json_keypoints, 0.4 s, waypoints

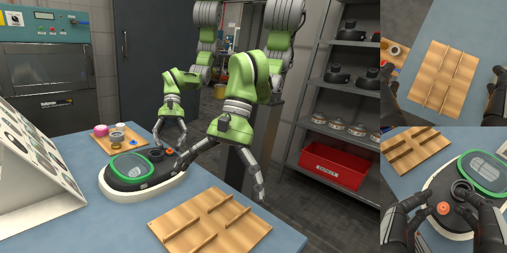R 471 123 82, 38 54 -75, 82 -58 -1, 38, tips 18 -27 147, 18 26 147, -18 27 147, -18 -27 147. L 536 417 145, 41 20 -89, 43 -90 0, 126, tips 18 90 136, 18 -90 137, -18 -90 136, -18 90 137. Base. Camera 819 675 435, -57 -72 -39, -80 59 6
{"right": {"points": [426.0, 58.0, 171.8, 447.7, 140.0, 82.2, 494.9, 106.7, 81.7], "thumb": [18.4, -27.4, 147.1], "index": [18.4, 26.4, 146.5], "middle": [-18.4, 27.0, 146.8], "ring": [-18.4, -26.8, 147.1]}, "left": {"points": [487.5, 393.6, 252.2, 568.2, 351.3, 145.3, 504.7, 482.9, 145.1], "thumb": [18.4, 90.4, 136.0], "index": [18.4, -90.2, 136.5], "middle": [-18.4, -90.2, 136.5], "ring": [-18.4, 89.8, 136.6]}, "base": [0.0, 0.0, 0.000]}

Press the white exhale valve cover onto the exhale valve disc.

{"right": {"points": [426.5, 50.4, 185.9, 447.0, 133.3, 96.3, 496.5, 98.3, 95.9], "thumb": [18.4, -28.3, 147.0], "index": [18.4, 28.1, 146.5], "middle": [-18.4, 28.6, 146.7], "ring": [-18.4, -28.1, 147.0]}, "left": {"points": [487.4, 393.7, 252.2, 568.2, 351.3, 145.3, 504.7, 482.9, 145.1], "thumb": [18.4, 90.4, 136.1], "index": [18.4, -90.1, 136.6], "ring": [-18.4, 89.8, 136.7]}, "base": [-0.3, -0.4, 0.000]}
